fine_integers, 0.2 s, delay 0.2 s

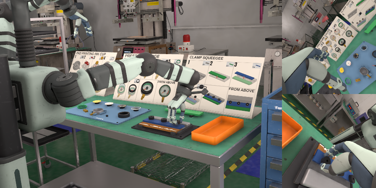R 484 -385 848, 1 0 -100, -97 24 -1, 18, tips 14 24 104, 20 54 104, 5 55 105, -9 36 47. L 443 122 1218, 0 0 -100, -100 0 0, 81, tips 13 10 103, 18 -89 104, 3 -89 105, -11 -90 102. Base. Camera -610 -1126 1298, 74 63 -24, 64 -77 -6
48386,-38467,84797,-19286,24746,-49,1812,1373,2361,10392,1974,5381,10437,470,5485,10479,-907,3588,4667,44264,12215,121820,-22213,22215,42,8060,1261,1030,10332,1775,-8900,10427,337,-8950,10526,-1055,-9013,10209,0,0,0

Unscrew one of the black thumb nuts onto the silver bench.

48452,-38399,84969,-23941,20370,17,361,1113,3950,9896,1945,4984,10308,505,4558,10180,-910,3590,4659,44223,12255,121824,-22212,22218,10,8060,1261,1030,10332,1775,-8900,10427,337,-8950,10526,-1055,-9013,10209,1,-6,-2
